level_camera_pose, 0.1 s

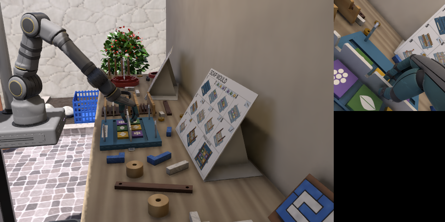R -157 425 1157, 2 100 6, 98 -3 21, 12, tips 12 27 105, 18 52 106, 4 51 105. Base. Camera 490, 0 32 95, 100 0 0
R461606539502600506598497521012t500500500i500500500m500500500 B500500500

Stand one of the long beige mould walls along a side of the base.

R461606539502600506598497521015t501498500i500502500m500501500
